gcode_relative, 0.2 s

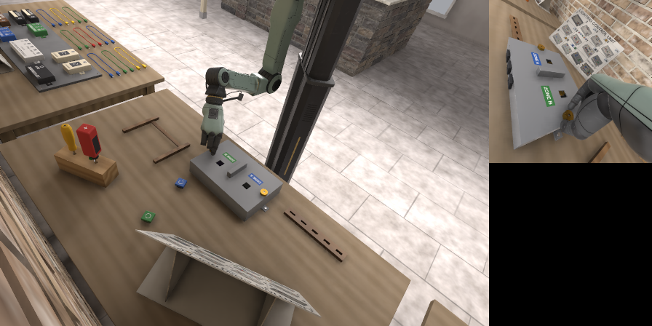R 295 360 83, 1 8 -100, 2 100 8, 16, tips 20 32 148, 20 82 150, 8 52 89, -13 48 80. Base. Camera 319 1163 835, -14 -69 -71, -99 2 17

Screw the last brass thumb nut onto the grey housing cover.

G91 G1 X0.0 Y0.9 Z0.2 A-0.7 B0.3 C2.1 S16.3
